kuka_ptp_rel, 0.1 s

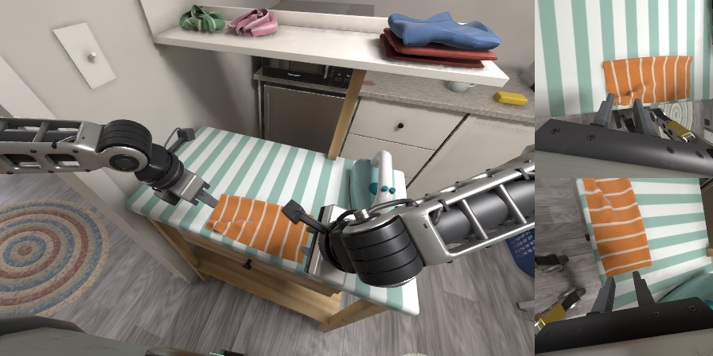R joints 90 29 -115 141 42 -76 41, 304 -49 961, 41 21 -89, 91 -20 37, 31. L joints 94 69 -112 132 72 -55 -139, 367 194 970, 25 -28 -93, -45 -88 14, 33. Torso joints 485. Base. Head 9 49. Camera 118 11 1355, 65 10 -75, 15 -99 0

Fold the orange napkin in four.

R: PTP_REL {A1 0.00, A2 0.08, A3 -0.03, A4 0.02, A5 -0.04, A6 0.05, A7 -0.03}
L: PTP_REL {A1 0.01, A2 0.08, A3 -0.01, A4 0.10, A5 -0.04, A6 -0.05, A7 0.02}
SET_base({forward 0.0, left 0.0, turn_left 1.82})
